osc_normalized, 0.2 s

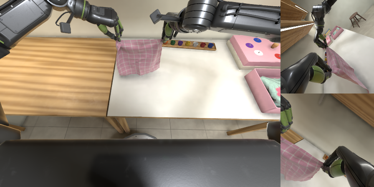R 533 -106 250, 23 10 -97, 97 4 23, 0, tips 14 36 125, 20 49 125, 5 51 126, -13 47 122, -28 49 109. L 529 97 252, 22 -26 -94, -2 96 -27, 0, tips 14 -39 124, 22 -51 126, 4 -45 123, -13 -47 122, -28 -49 109. Base. Head 0 62. Camera 88 0 569, 47 0 -88, 0 -100 0

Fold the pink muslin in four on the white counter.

[0.005, -0.005, 0.112, -0.001, -0.049, 0.000, 1.00, 0.000, 0.000, 0.000, 0.000, 0.000, 0.000, 0.000, 0.000, 0.000, 0.000, 0.000, 0.000, 0.000, 0.000, 0.000, 0.009, 0.007, 0.110, 0.000, -0.043, 0.001, 1.00, 0.000, 0.000, 0.000, 0.000, 0.000, 0.000, 0.000, 0.000, 0.000, 0.000, 0.000, 0.000, 0.000, 0.000, 0.000, 0.000, 0.000, 0.000, 0.000, 0.000]
